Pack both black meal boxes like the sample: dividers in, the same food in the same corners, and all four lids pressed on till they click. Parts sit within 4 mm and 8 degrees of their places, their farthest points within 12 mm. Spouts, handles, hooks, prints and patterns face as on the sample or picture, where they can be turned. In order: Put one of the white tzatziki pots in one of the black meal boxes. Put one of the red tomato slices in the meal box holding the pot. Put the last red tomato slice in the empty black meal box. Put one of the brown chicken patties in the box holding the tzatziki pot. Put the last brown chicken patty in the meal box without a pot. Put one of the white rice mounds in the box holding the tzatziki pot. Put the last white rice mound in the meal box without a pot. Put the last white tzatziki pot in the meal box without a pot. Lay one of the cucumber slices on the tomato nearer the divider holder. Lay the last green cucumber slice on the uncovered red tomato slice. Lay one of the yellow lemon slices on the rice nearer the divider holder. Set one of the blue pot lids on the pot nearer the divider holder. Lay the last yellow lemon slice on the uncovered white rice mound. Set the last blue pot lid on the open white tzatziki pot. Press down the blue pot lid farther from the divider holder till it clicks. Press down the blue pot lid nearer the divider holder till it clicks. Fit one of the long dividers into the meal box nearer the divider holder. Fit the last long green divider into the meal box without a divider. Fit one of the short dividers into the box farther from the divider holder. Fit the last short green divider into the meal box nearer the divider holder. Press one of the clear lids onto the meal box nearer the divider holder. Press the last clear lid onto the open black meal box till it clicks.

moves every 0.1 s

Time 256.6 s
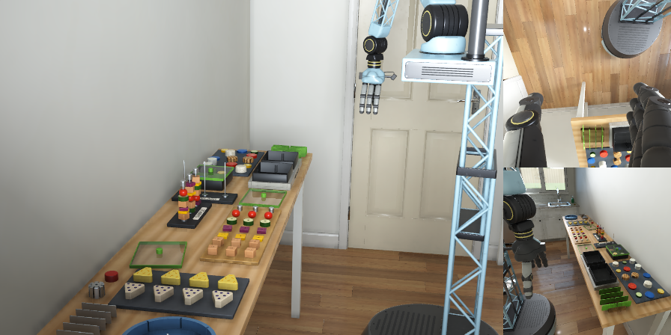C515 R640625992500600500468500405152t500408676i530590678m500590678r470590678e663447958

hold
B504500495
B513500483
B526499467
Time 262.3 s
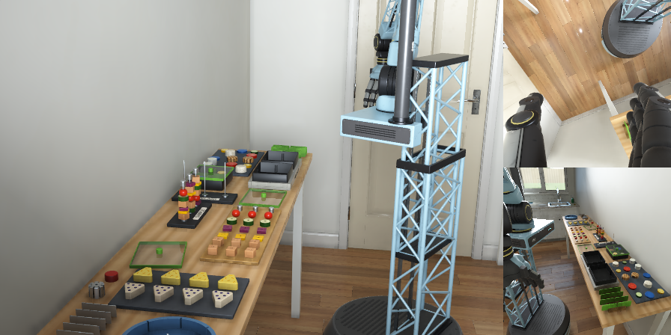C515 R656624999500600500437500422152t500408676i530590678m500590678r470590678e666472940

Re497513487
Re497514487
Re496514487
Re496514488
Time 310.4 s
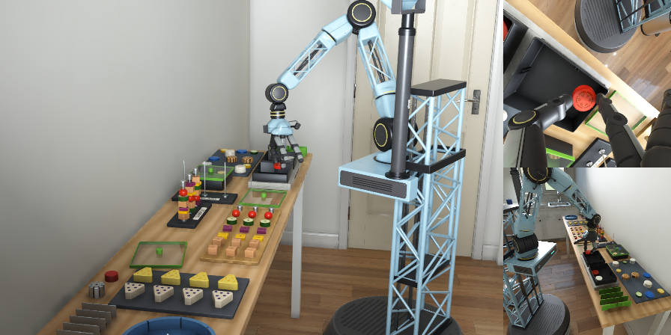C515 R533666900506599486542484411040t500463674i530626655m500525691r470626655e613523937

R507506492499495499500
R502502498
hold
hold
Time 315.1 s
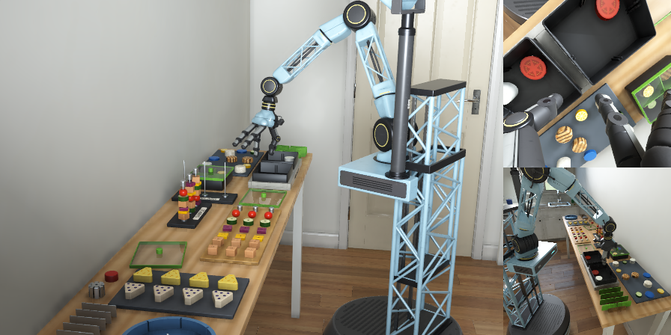C515 R513665946485598488419481445058t500444676i530626655m500525691r470626655e612523936

R481501546501538499500
R480501546501539500500
R480500546501539500500
R480500546501538499500
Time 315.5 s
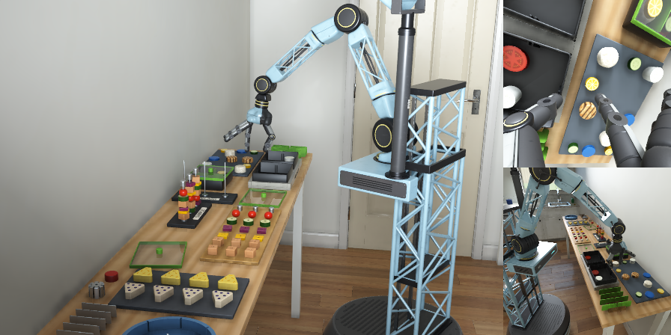C515 R505665967482598498402482499058t500444676i530626655m500525691r470626655e603526935

R481505544501536499500
R482510540501533499500
R488515527502523500500
R494519513502511500500
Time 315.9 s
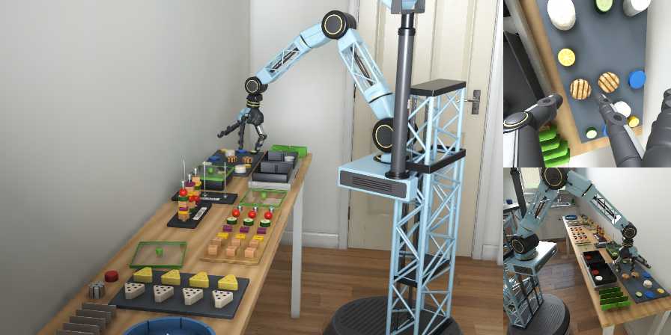C515 R497669983485599506412484544058t500444676i530626655m500525691r470626655e591532936

R499514503501504500500
hold
R501501500
hold
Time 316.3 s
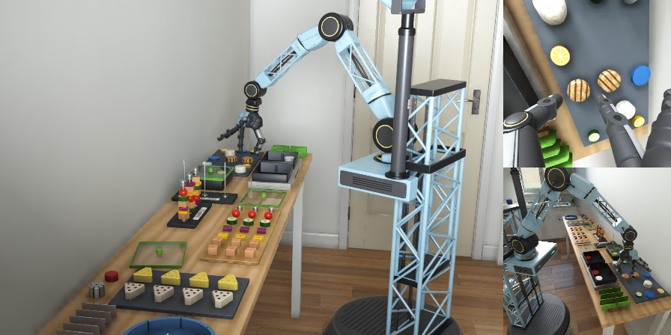C515 R497672984485599507413484547058t500444676i530626655m500525691r470626655e589533937

hold
hold
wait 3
R500509498
R500518497
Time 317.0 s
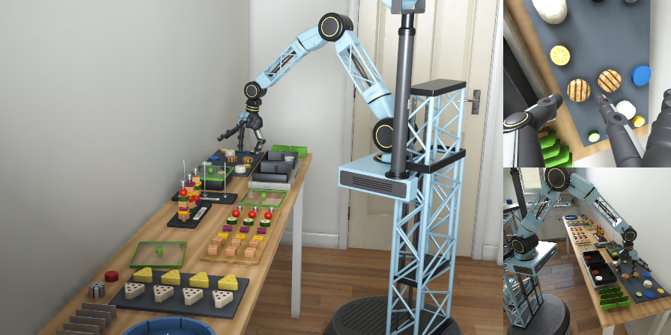C515 R497674984485599507413483547058t500444676i530626655m500525691r470626655e588534937

R499520498
R499515499501500500500e494507506
R500508500e497504504
hold
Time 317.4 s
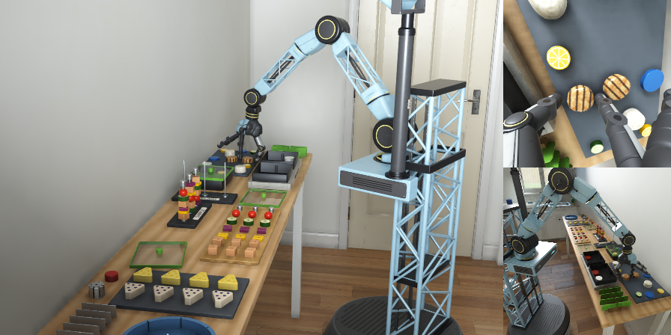C515 R497681984486599508413483547058t500444676i530626655m500525691r470626655e585536939

hold
hold
Rt500509500
hold
Rt500508500
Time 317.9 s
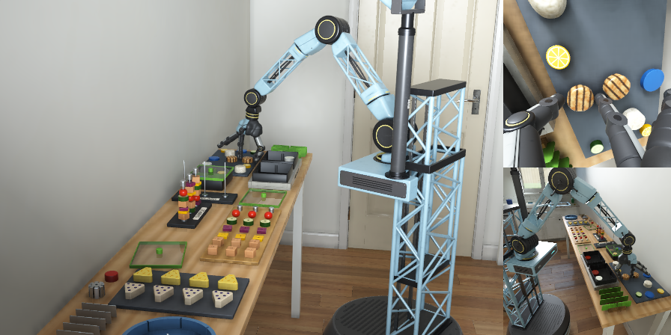C515 R497681984485599508413483547053t500449676i530626655m500525691r470626655e585536939

Rt500507500
Rt500507500
Rt500506500
Rt500506500
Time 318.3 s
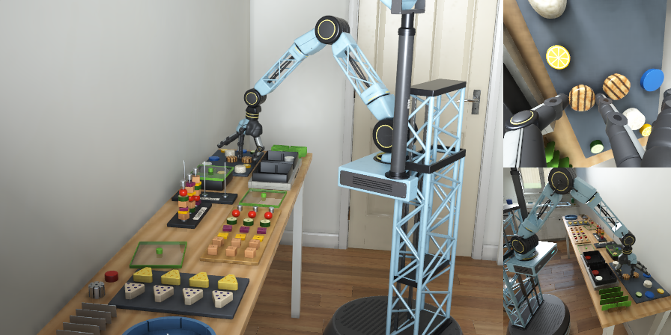C515 R497681984485599508413483547046t500457676i530626655m500525691r470626655e585536939

Rt500506500
Rt500506500
Rt500506500
Rt500506500
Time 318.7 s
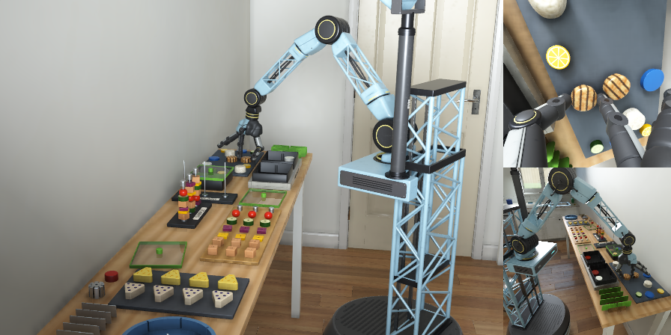C515 R497681984485599508413483547043t500461676i530626655m500528691r470626655e585536939

Rt500506500
Rt500506500
R500496500t500505499
R500491500t500503499
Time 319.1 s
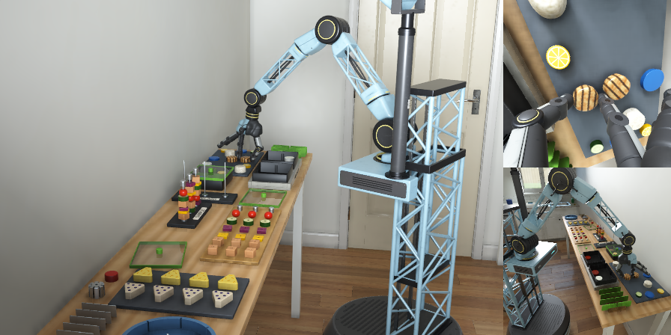C515 R497680984485599508413483547042t500465676i530626655m500530692r470626655e586536939

R500488500
R500488500
R500492500
hold
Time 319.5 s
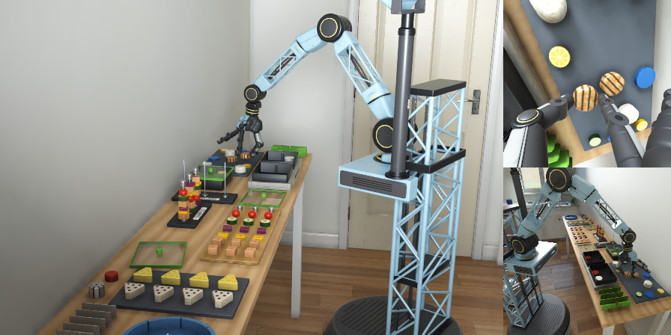C515 R497676984485599508413483547041t500465676i530626655m500530692r470626655e587534938

hold
hold
R500492500
R502483499500501500500
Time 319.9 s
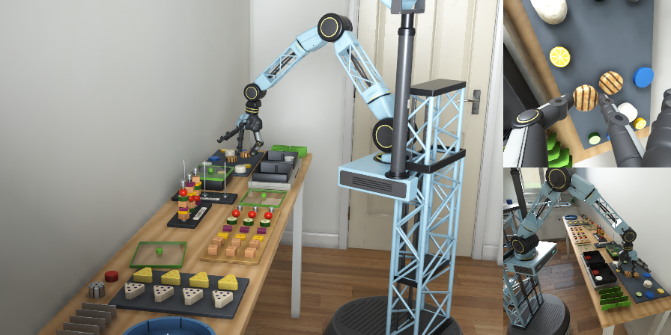C515 R497673984485599508413483547041t500465676i530626655m500530692r470626655e588534937

R509473497500505500500
R519469494500512501500
R536478488502523502500
R550492483503532502500
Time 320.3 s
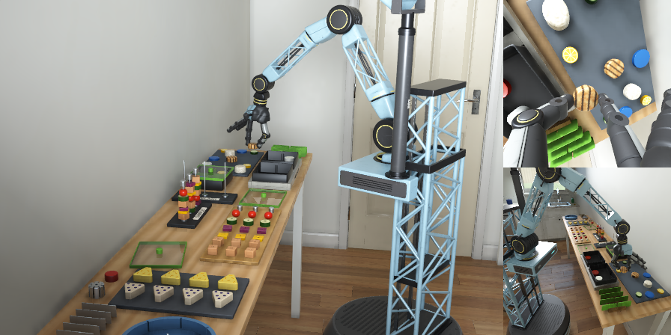C515 R509663980486598514429480567041t500465676i530626655m500530692r470626655e596525927

R553499482503534502500
R549502485503532502500
R536506489502523501500
R522509493501514500500
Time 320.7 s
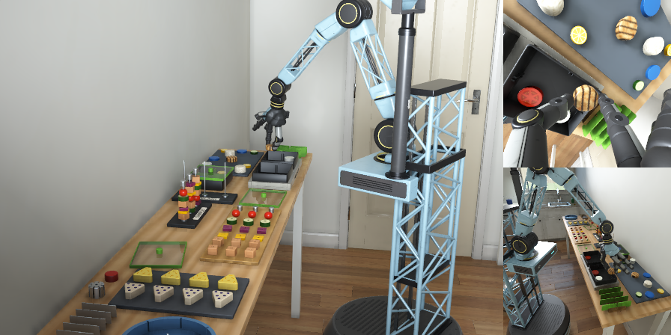C515 R527665974490597522462475589041t500465676i530626655m500530692r470626655e603517912

R510507497500507499500
R503502499500502499500
hold
hold
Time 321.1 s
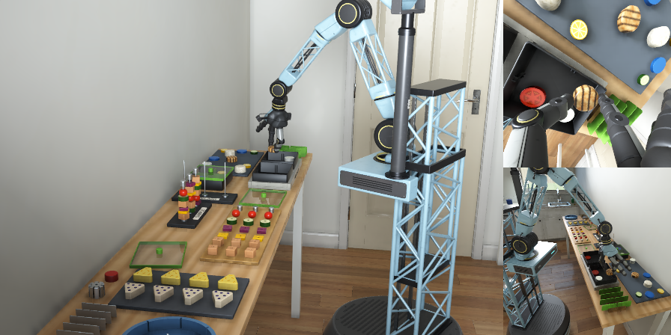C515 R529666974491597523465475591041t500465676i530626655m500530692r470626655e602517911

hold
hold
hold
R501510500
R502520501
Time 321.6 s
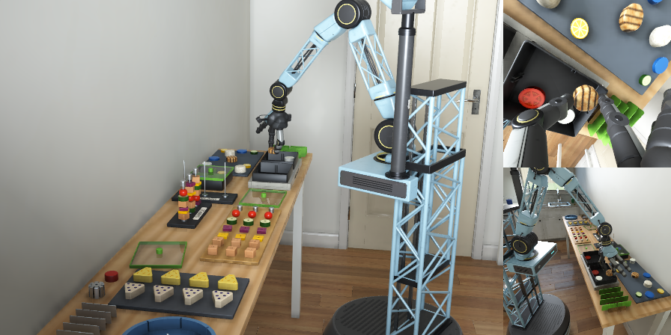C515 R529669974491597523465476591041t500465676i530626655m500530692r470626655e601518911

R501525501
R500524501
R500519501
R500513502
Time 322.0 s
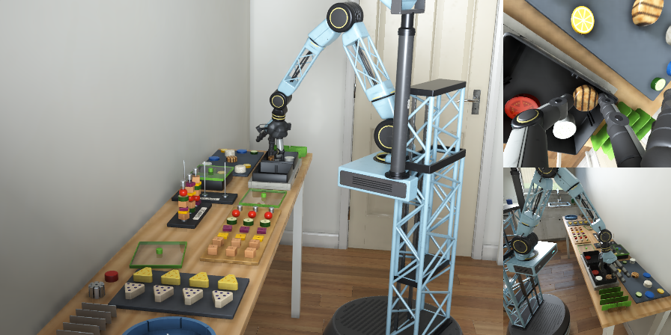C515 R529678975491597523465476591041t500465676i530626655m500530692r470626655e595521915

R500506501
hold
hold
hold
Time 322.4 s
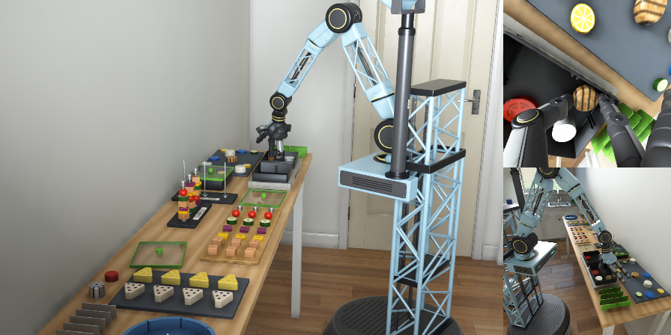C515 R529679975491597523465476591041t500465676i530626655m500530692r470626655e593522915

Rt500493501m500499500
Rt500491501m500499500
Rt500491501m500499500
Rt500492500m500501500
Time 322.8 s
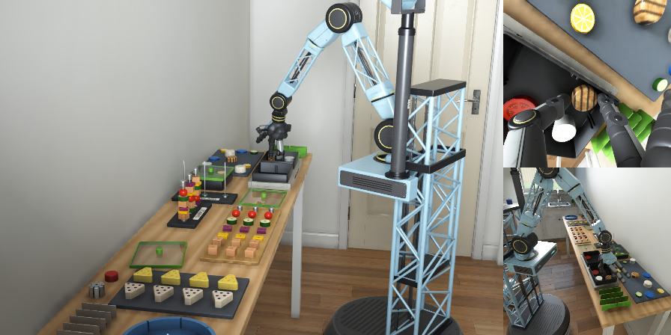C515 R529679975491597523465476590049t500457677i530626655m500529692r470626655e593522915

Rt500494500m500501500
Rt500495499
Rt500495499
Rt500495499
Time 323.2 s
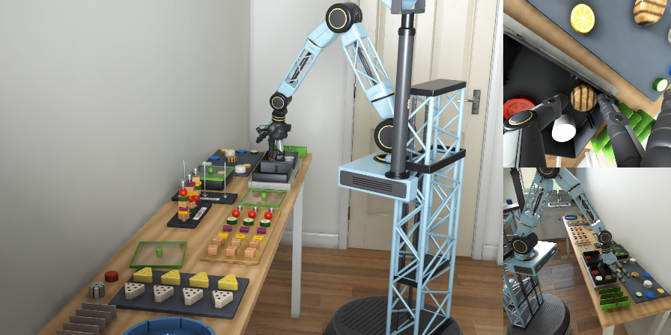C515 R529679975491597523465476591054t500452676i530626655m500530692r470626655e594522915

Rt500494499
Rt500493499
Rt500493500
hold
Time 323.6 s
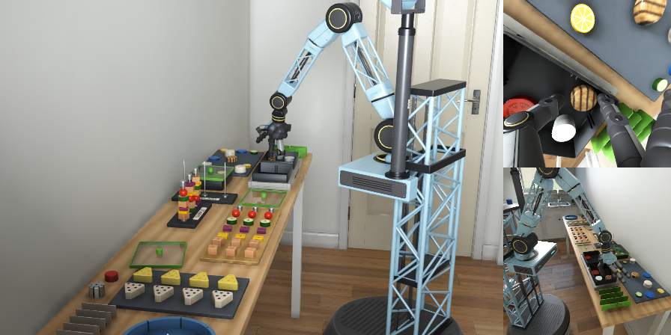C515 R529679975491597523465476591060t500447675i530626655m500530692r470626655e594522915

R500499501t500498501
R500491501t500501502
R499480502500501500500t500505502
R493467503500506500500t500504500
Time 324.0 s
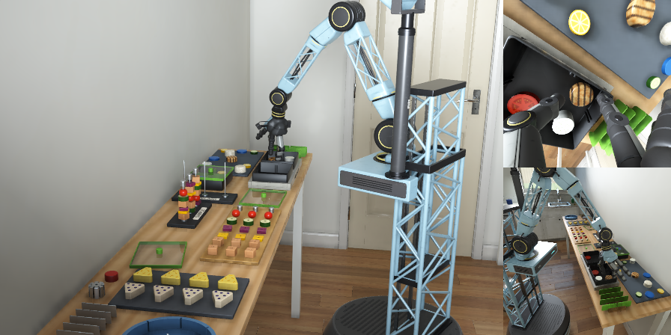C515 R528673975492597523467476591057t500448677i530626655m500529691r470626655e596520914

R485463504500513500500
R473476506499524500500m500501500
R463492508498533500500e466516501
R457502510498536499500e456523505
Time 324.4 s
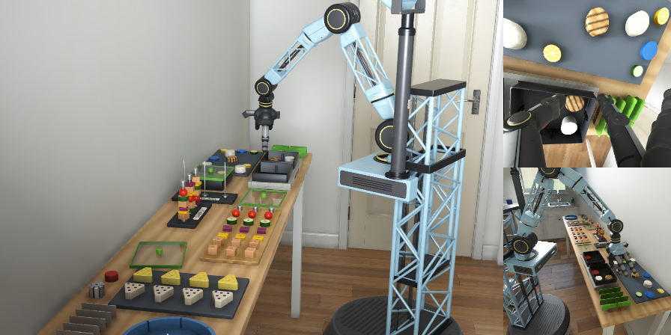C515 R516664978501597522505478597056t500450676i530626655m500530691r470626655e591522911

R458502510499536500500
R459501510499536500500
R459502510499536501500
R459502511499536501500
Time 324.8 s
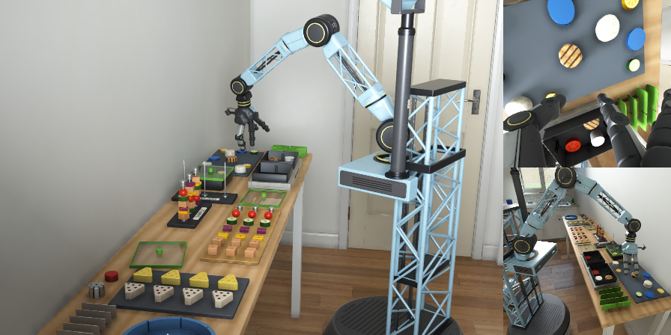C515 R498665983512598517556479580057t500450676i530626655m500530691r470626655e572534913

R460502510499536501500
R462506509499533501500
R467511509499529501500
R480516506500518501500
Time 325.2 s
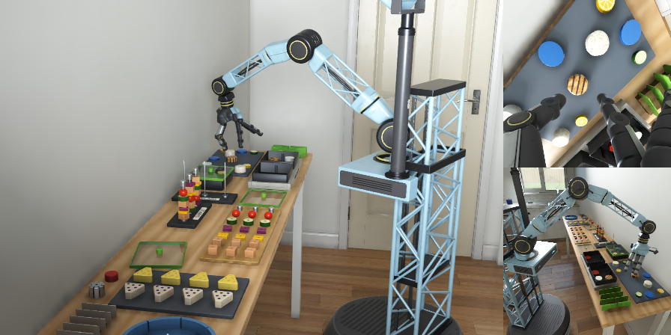C515 R482668986518598508587481546057t500450676i530626655m500530691r470626655e556550917

R492518503500508501500
R498511501
R500504501
hold
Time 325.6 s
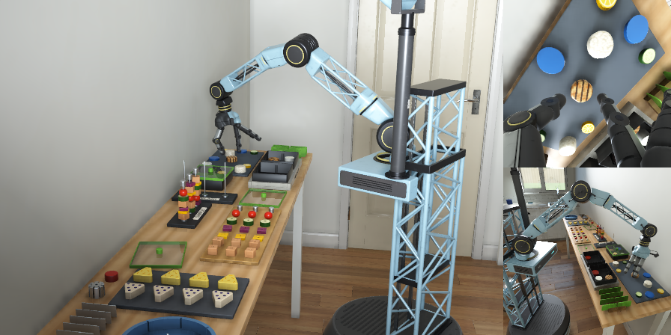C515 R481673986517598508589481542057t500450676i530626655m500530691r470626655e552554918

hold
hold
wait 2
R501509500501500501500
R501518501
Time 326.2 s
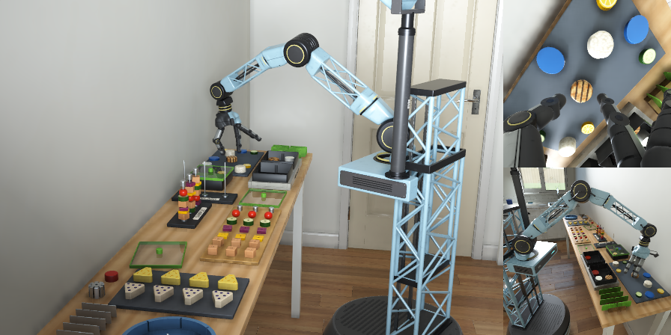C515 R482674986517598508589482542057t500450676i530626655m500530691r470626655e552554918

R500520501
R500516501
R500509500
hold
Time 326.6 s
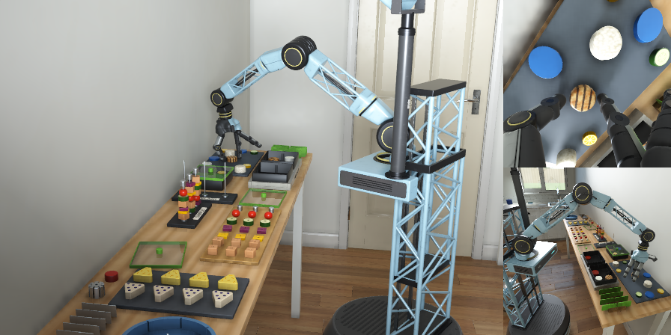C515 R481681987516598508589482542057t500450676i530626655m500530691r470626655e550557918

hold
hold
Rt500508500
hold
Rt500507500
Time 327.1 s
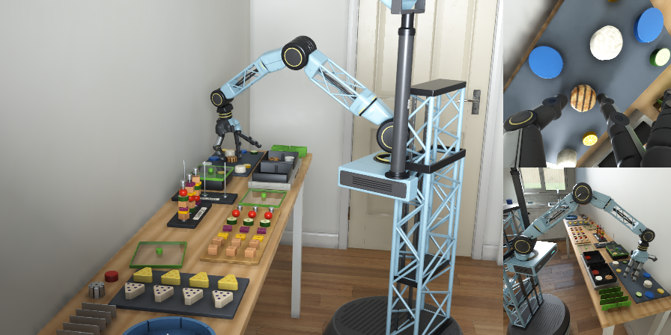C515 R481681987516598509589482542052t500454676i530626655m500530691r470626655e550557918

Rt500507500
Rt500506500
Rt500506500
Rt500506500
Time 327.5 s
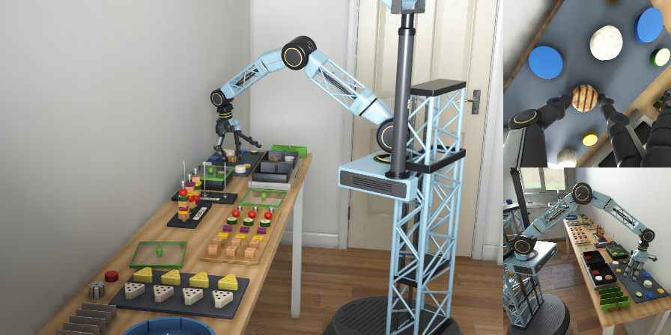C515 R481681987516598509589482542045t500461676i530626655m500530691r470626655e550557918

Rt500506500
Rt500507499
Rt500507499
Rt500508499
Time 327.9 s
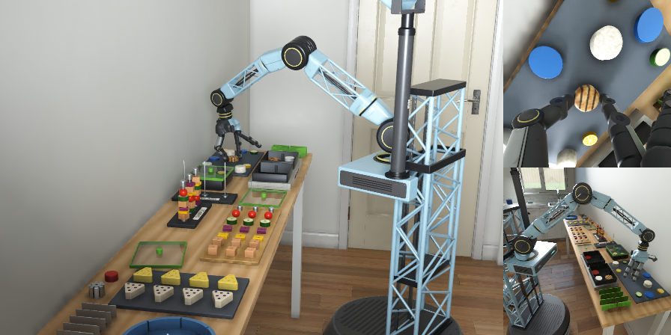C515 R481681987516598509589482542043t500466676i530626655m500532692r470626655e550557918

Rt500507499
Rt500507499
R501496500t500507499
R501491500
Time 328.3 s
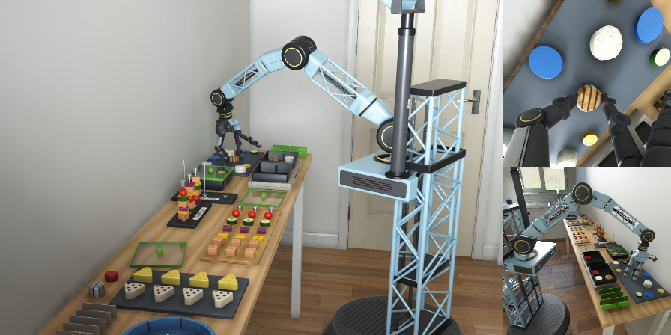C515 R482680987516598509589482542041t500470676i530626655m500535692r470626655e551556918

R500488500
R500488500
R500493500
hold
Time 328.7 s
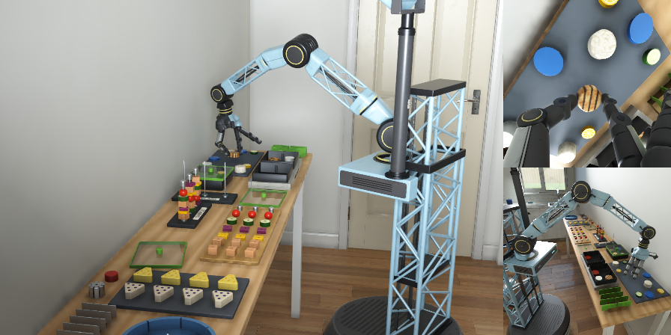C515 R482676987516598509589482542041t500472676i530626655m500536692r470626655e552555918

hold
R500492500
R501482499500499500500
R505472492500495500500
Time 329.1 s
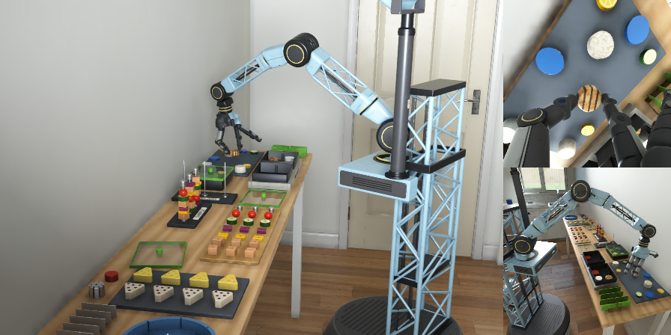C515 R482672987516598509588482543041t500472676i530626655m500536692r470626655e553553917

R510469483500489500500
R519479468500478500500e530464483
R527492455500469500500
R531499449500465500500
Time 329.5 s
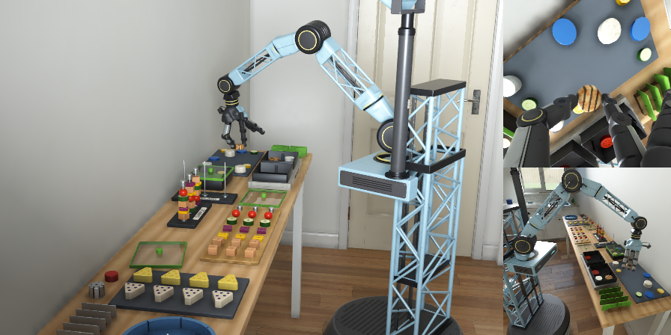C515 R489664974512598513571482568040t500472676i530626655m500536692r470626655e565538910

R532500446500463499500
R532501446500463499500
R532500447500463499500
R532500447500463499500
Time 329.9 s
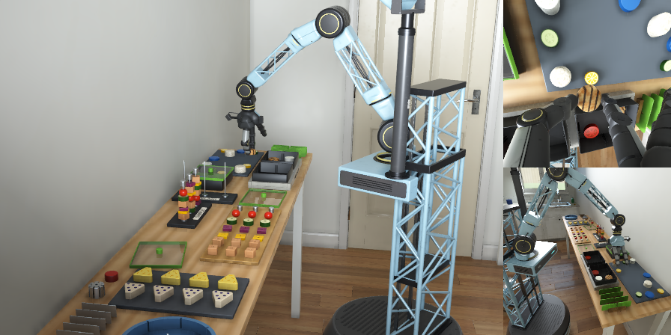C515 R503664951503598518523481596040t500472676i530626655m500536692r470626655e583524900

R532500448500464500500
R531501451499466500500
R528501455499469499500
R520505467500477499500
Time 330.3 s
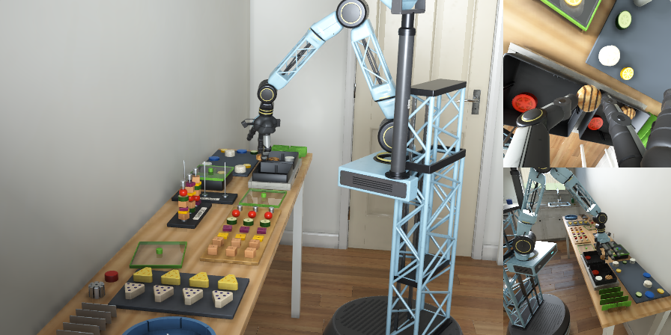C515 R517664929494598518471481594040t500472676i530626655m500536692r470626655e600515894

R512508479499486499500
R505507491499494499500
hold
R500500500
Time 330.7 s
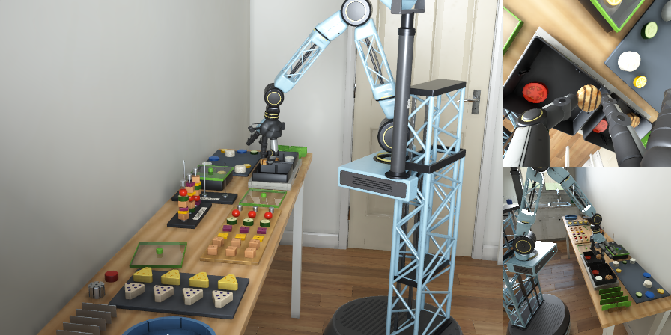C515 R520667923492598517458481589040t500472676i530626655m500536692r470626655e602514893

hold
hold
hold
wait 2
R501509501501498501500
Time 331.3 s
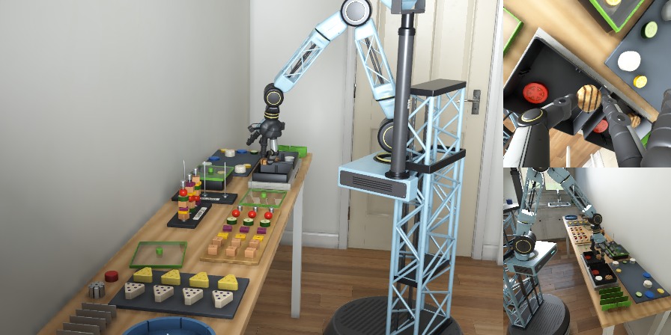C515 R520667923492598517459481589040t500472676i530626655m500536692r470626655e602514893

R502518501502497502500
R501523501501498501500
R500523501501499500500
R499519502
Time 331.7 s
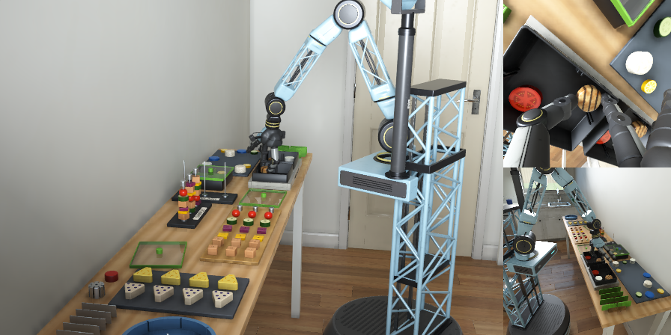C515 R520677924491598519456479587040t500472676i530626655m500536692r470626655e596517894

R499512501
R500505500
R500501500
R500500500
hold
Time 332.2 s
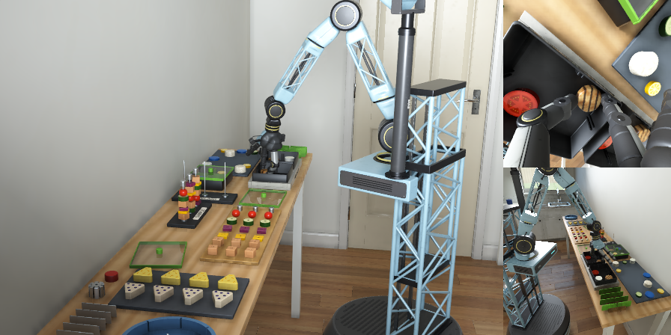C515 R520680924490598519456479587040t500472676i530626655m500536692r470626655e593518894

Rt500494500m500499500
Rm500499500
Rt500494500m500499500
Rt500494500m500501500
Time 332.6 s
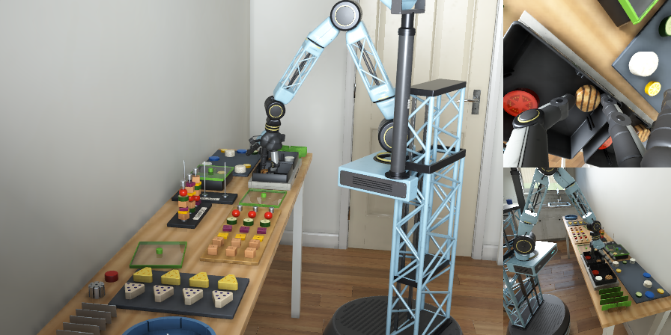C515 R520680924490598519456479587046t500466676i530626655m500535692r470626655e593518894

Rt500494500m500501500
Rt500494500
Rt500494500
Rt500494500
